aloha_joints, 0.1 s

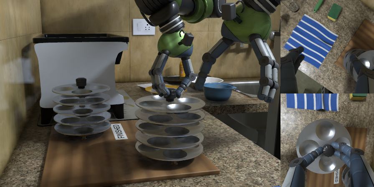R joints -40 29 67 28 -112 38, 482 186 1030, 17 24 -96, 98 4 19, 20, tips 0 -18 143, 12 18 146, -12 21 146. L joints 36 -5 117 43 -99 83, 453 391 1078, 31 15 -94, 42 -91 -1, 120, tips 0 69 145, 12 -68 147, -12 -68 147. Torso joints 828. Camera 769 871 1188, -28 -93 -22, -96 29 0
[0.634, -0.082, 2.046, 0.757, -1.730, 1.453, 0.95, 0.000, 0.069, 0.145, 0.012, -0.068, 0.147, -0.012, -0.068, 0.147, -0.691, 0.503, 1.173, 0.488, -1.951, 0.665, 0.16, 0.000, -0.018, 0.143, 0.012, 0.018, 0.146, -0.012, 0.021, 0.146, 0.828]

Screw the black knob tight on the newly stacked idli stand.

[0.633, -0.080, 2.044, 0.757, -1.730, 1.454, 0.95, 0.000, 0.069, 0.146, 0.012, -0.068, 0.147, -0.012, -0.068, 0.147, -0.715, 0.419, 1.291, 0.553, -1.714, 1.157, 0.04, 0.000, -0.007, 0.140, 0.012, 0.009, 0.143, -0.012, 0.008, 0.142, 0.828]
